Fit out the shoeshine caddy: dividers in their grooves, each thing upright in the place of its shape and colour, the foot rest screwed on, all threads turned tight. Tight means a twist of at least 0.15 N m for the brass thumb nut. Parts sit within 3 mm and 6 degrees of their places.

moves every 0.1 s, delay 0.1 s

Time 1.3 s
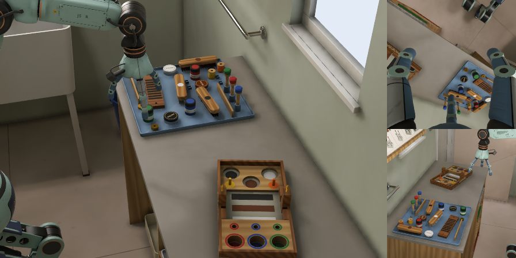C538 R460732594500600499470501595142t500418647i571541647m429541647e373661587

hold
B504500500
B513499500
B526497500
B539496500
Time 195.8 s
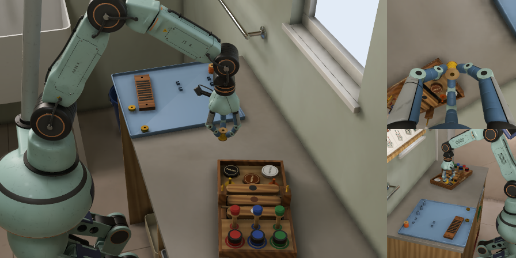C538 R522766596500600501588500547020t500483646i517510646m485509646e444665597

R507501445499498500500
R506506449499498500500
R505514457499498500500
R504518471
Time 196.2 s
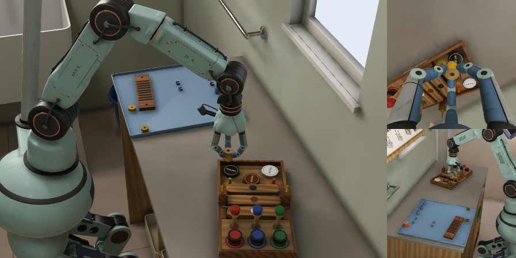C538 R525767572500600500586500550020t500483646i517510646m485509646e448667590

R502517487
R500512497
R500505500
hold
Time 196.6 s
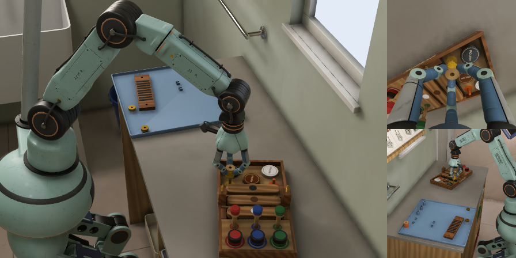C538 R526774564500600500586500551020t500483646i517510646m485509646e452670587

hold
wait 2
R500501500500500499500
R501502499500499498500
R501502499
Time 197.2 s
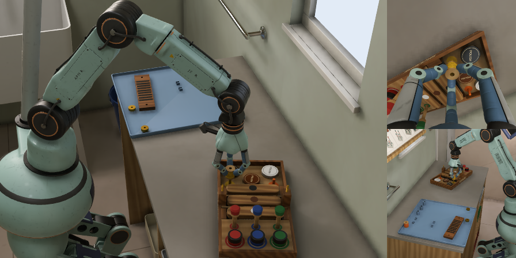C538 R526774564500600500586500551020t500483646i517510646m485509646e452670587

R501502499
R500503500
R500503500
R500504500
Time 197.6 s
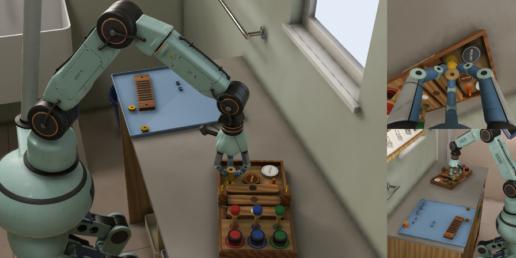C538 R527775564502600500585499552020t500483646i517510646m485509646e452670586

R500505500
R500505500
R500504500
R500504500
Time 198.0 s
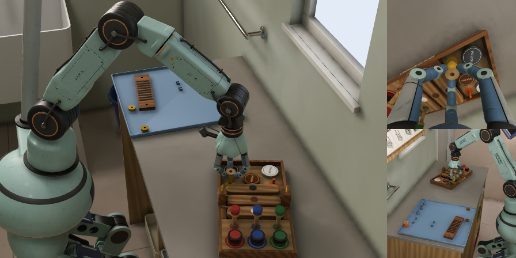C538 R527777564501600500585499552020t500483646i517510646m485509646e453671586

R500505500
R500505500
R500504500
R500504500
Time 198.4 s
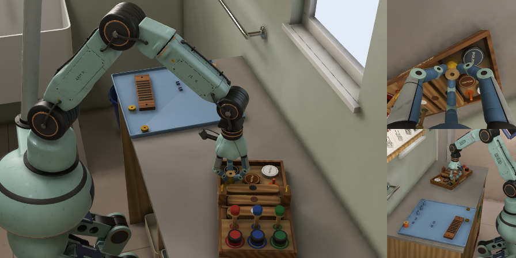C538 R527779564501600500585499552020t500483646i517510646m485509646e454672586

R500505500t501507497i489493494m509496496
R500505500
R500505500
R500504500
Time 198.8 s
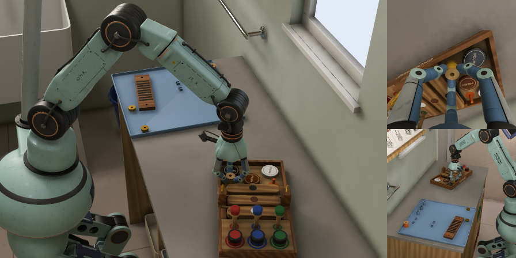C538 R527781564501600500585499552020t500483646i517509646m485509646e455672586

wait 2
Rt500504499i495497498m504498498
Rt500499500i499500500m501500500
Rt500498500i502501500m498501500
Rt500496500i503502500m497502500
Rt500496500i504502500m496502500
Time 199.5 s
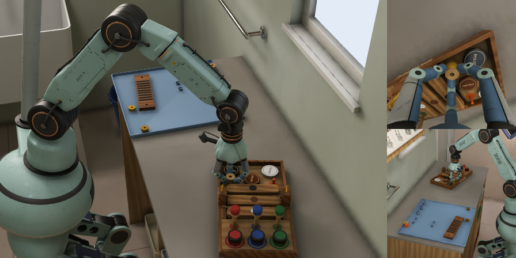C538 R527782564502600500585499552023t500481646i518510646m484509646e455673586

hold
Rt500497500i501501500m497502500
hold
R500495500
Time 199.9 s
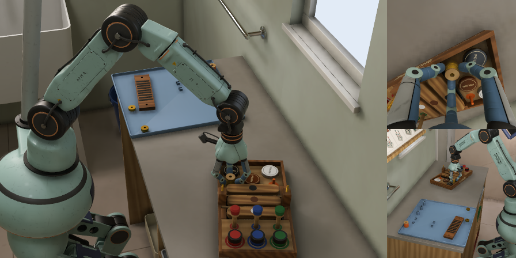C538 R527782564501600500585499552032t500476646i521512646m480512646e455673586

R500485500t500499500i501500500
R499477508
R499472522
R498476536
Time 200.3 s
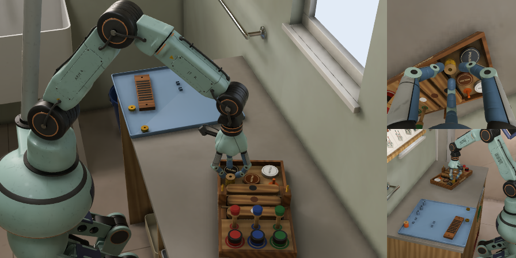C538 R526775567502600500585499552033t500475646i522512646m479512646e453671587

R497485548
R497494552
R497499554
R496500555
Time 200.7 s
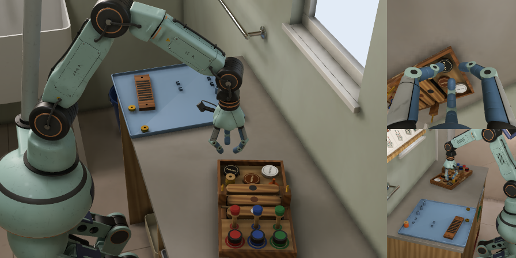C538 R525769588502600499585499552034t500475646i522512646m479512646e447667594

R496500554
R497500554
R497500554
R497500555501500501500
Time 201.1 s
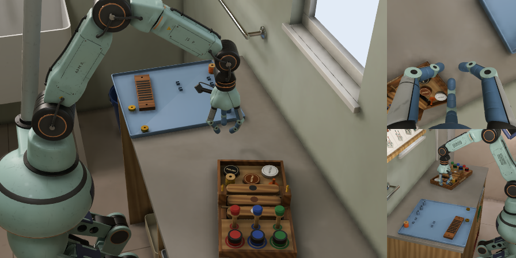C538 R524769612502600499585499552034t500475646i522512646m479512646e446666601

R497500554
R496500553
R496500554
R497500555
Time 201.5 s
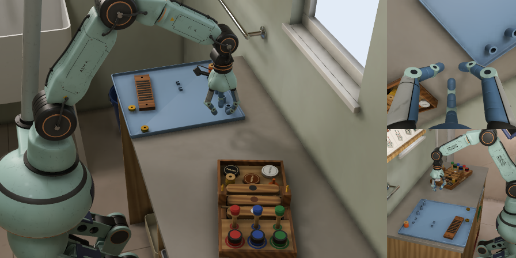C538 R522769636501600499586499552034t500475646i522512646m479512646e447668608

R497500555
R497500554
R497500554
R497500554
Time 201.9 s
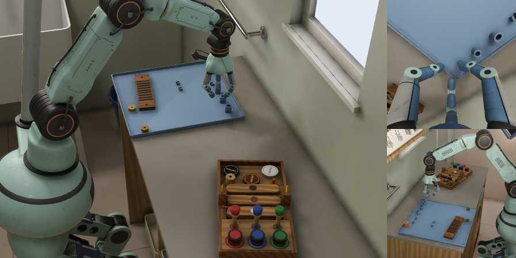C538 R520769660501600499586499552034t500475646i522512646m479512646e450672617

R497500554
R497501554
R497501555
R497500554
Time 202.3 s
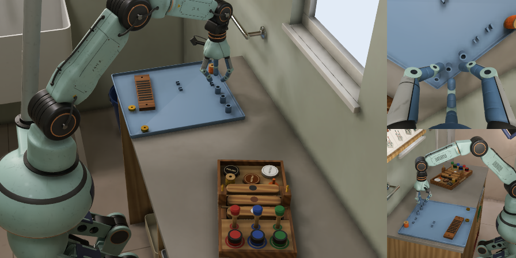C538 R519769684501600499586499552034t500475646i522512646m479512646e453680629

R497500554
R497501555
R498503555
R497508550
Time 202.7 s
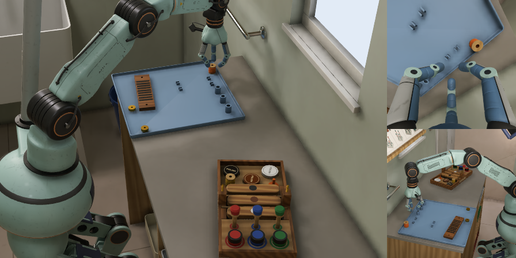C538 R517769708501600499586499552034t500475646i522512646m479512646e456694643

R497515542
R498518529501499500500
R500517514
R502512505
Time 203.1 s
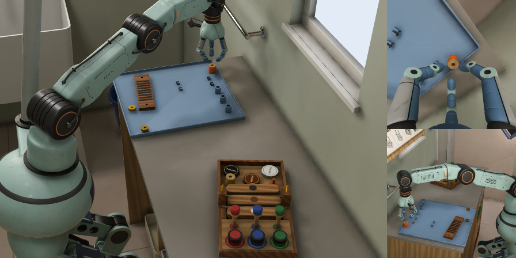C538 R516775724501600500585499552034t500475646i522512646m479512646e458715657

hold
hold
hold
hold
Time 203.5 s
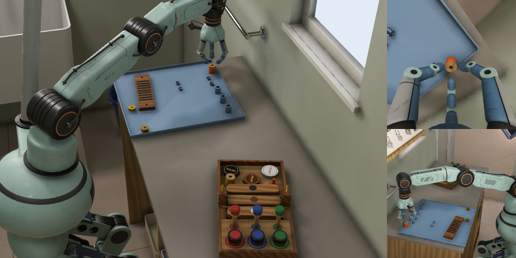C538 R516777724501600500585499552034t500475646i522512646m479512646e459719658

hold
R500506500t500498500i502501500m498501500
R501511499500501501500
R501513499
R500513500
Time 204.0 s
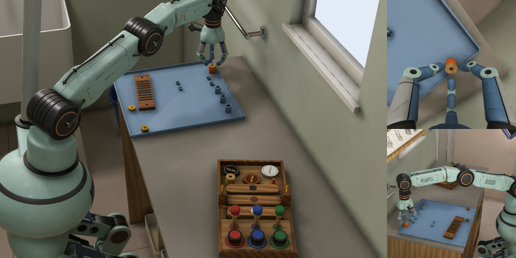C538 R516780724500600500586500552036t500474646i523513646m478513646e459719658

R500510500
R500507500
hold
hold
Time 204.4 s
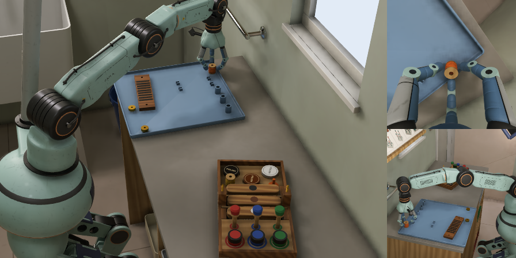C538 R516784724500600500586500551038t500473647i524513646m477513646e459719658

hold
Rt500506500i495498500m504497500
Rt500503500i499500500m501499500
Rt500504498i494497498m505497498
Rt500505500i496498500m504498500
